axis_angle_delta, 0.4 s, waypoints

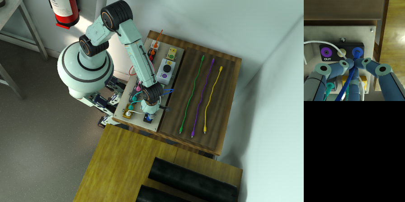R 353 -231 876, 1 0 -100, -51 -86 0, 3, tips 0 -10 146, 8 4 147, -9 4 147. Base. Camera 440 -784 2196, -7 43 -90, 95 31 8

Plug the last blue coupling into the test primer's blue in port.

position: 0.3 -0.3 -1.2; gripper: 0.1; thumb: 0.0 0.0 0.0; index: -0.1 -0.1 0.0; middle: 0.3 0.1 -0.1
base: 0.0 0.0 0.0
